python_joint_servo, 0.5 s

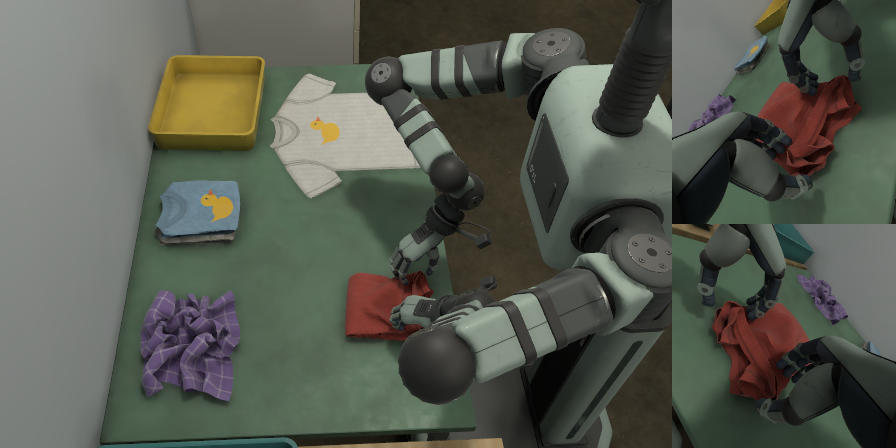R joints 73 23 66 138 75 72 6, 292 -51 822, -4 13 -99, 95 30 0, 40, tips 13 13 104, 18 66 105, 3 66 105, -10 66 102. L joints 95 25 29 137 -7 58 -60, 301 57 821, -6 -12 -99, -86 51 -1, 40, tips 13 -13 105, 17 -66 106, 3 -66 105, -11 -66 102. Torso joints 764. Base. Camera 480 678 1920, -2 -62 -79, -100 5 -1
right.servo_j([1.269, 0.403, 1.145, 2.400, 1.312, 1.248, 0.099])
right.gripper.move(0.040)
right.move_thumb(0.013, 0.013, 0.104)
right.move_index(0.018, 0.066, 0.105)
right.move_middle(0.003, 0.066, 0.105)
right.move_ring(-0.010, 0.066, 0.102)
left.servo_j([1.653, 0.434, 0.506, 2.391, -0.124, 1.019, -1.055])
left.gripper.move(0.040)
left.move_thumb(0.013, -0.013, 0.105)
left.move_index(0.017, -0.066, 0.106)
left.move_middle(0.003, -0.066, 0.105)
left.move_ring(-0.011, -0.066, 0.102)
torso.move(0.764)
base.move(0.000, 0.000, 0.000)

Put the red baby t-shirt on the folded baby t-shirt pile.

right.servo_j([1.456, 0.214, 1.022, 2.431, 1.383, 1.039, 0.439])
right.move_index(0.017, 0.067, 0.105)
right.move_middle(0.003, 0.066, 0.106)
right.move_ring(-0.010, 0.067, 0.102)
left.servo_j([1.784, 0.273, 0.558, 2.423, 0.283, 0.937, -0.525])
left.gripper.move(0.041)
left.move_thumb(0.013, -0.012, 0.104)
